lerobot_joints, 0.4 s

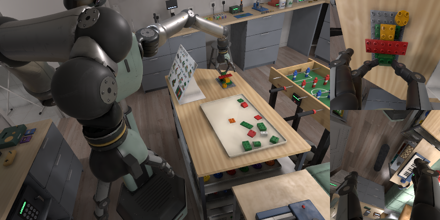R joints 136 12 -146 57 -84 59 26, 631 -263 1284, 0 0 -100, 0 100 0, 126, tips 0 -75 145, 23 74 147, 0 74 147, -23 74 147. L joints 66 103 -117 55 -46 30 110, 94 843 877, 1 2 -100, -56 -83 -2, 25, tips 0 22 144, 23 -78 145, 0 -20 146, -23 -89 140. Torso joints 802. Base. Camera 870 -324 1631, -65 47 -60, 68 71 -17
{"right_j1.pos": 135.5, "right_j2.pos": 11.6, "right_j3.pos": -146.2, "right_j4.pos": 57.5, "right_j5.pos": -84.2, "right_j6.pos": 59.2, "right_j7.pos": 25.6, "right_grip.pos": 100, "right_thumb_x.pos": 0.0, "right_thumb_y.pos": -75.3, "right_thumb_z.pos": 145.1, "right_index_x.pos": 23.0, "right_index_y.pos": 73.6, "right_index_z.pos": 146.7, "right_middle_x.pos": 0.0, "right_middle_y.pos": 73.6, "right_middle_z.pos": 146.7, "right_ring_x.pos": -23.0, "right_ring_y.pos": 73.6, "right_ring_z.pos": 146.7, "left_j1.pos": 66.2, "left_j2.pos": 102.7, "left_j3.pos": -116.9, "left_j4.pos": 55.2, "left_j5.pos": -46.3, "left_j6.pos": 30.1, "left_j7.pos": 109.9, "left_grip.pos": 20, "left_thumb_x.pos": 0.0, "left_thumb_y.pos": 22.5, "left_thumb_z.pos": 144.3, "left_index_x.pos": 23.0, "left_index_y.pos": -77.6, "left_index_z.pos": 144.8, "left_middle_x.pos": 0.0, "left_middle_y.pos": -20.2, "left_middle_z.pos": 145.8, "left_ring_x.pos": -23.0, "left_ring_y.pos": -89.0, "left_ring_z.pos": 140.0, "t1.pos": 802.2, "forward.pos": 0.0, "left.pos": 0.0, "turn_left.pos": 0.0}

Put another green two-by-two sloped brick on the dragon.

{"right_j1.pos": 135.5, "right_j2.pos": 11.6, "right_j3.pos": -146.2, "right_j4.pos": 57.5, "right_j5.pos": -84.2, "right_j6.pos": 59.2, "right_j7.pos": 25.6, "right_grip.pos": 100, "right_thumb_x.pos": 0.0, "right_thumb_y.pos": -75.3, "right_thumb_z.pos": 145.1, "right_index_x.pos": 23.0, "right_index_y.pos": 73.6, "right_index_z.pos": 146.8, "right_middle_x.pos": 0.0, "right_middle_y.pos": 73.6, "right_middle_z.pos": 146.8, "right_ring_x.pos": -23.0, "right_ring_y.pos": 73.6, "right_ring_z.pos": 146.8, "left_j1.pos": 66.0, "left_j2.pos": 102.4, "left_j3.pos": -116.5, "left_j4.pos": 55.5, "left_j5.pos": -46.8, "left_j6.pos": 29.1, "left_j7.pos": 110.2, "left_grip.pos": 8, "left_thumb_x.pos": 0.0, "left_thumb_y.pos": 0.5, "left_thumb_z.pos": 135.4, "left_index_x.pos": 23.0, "left_index_y.pos": -77.2, "left_index_z.pos": 145.0, "left_middle_x.pos": 0.0, "left_middle_y.pos": 11.2, "left_middle_z.pos": 131.0, "left_ring_x.pos": -23.0, "left_ring_y.pos": -90.1, "left_ring_z.pos": 139.4, "t1.pos": 802.2, "forward.pos": 0.1, "left.pos": 0.0, "turn_left.pos": 0.0}
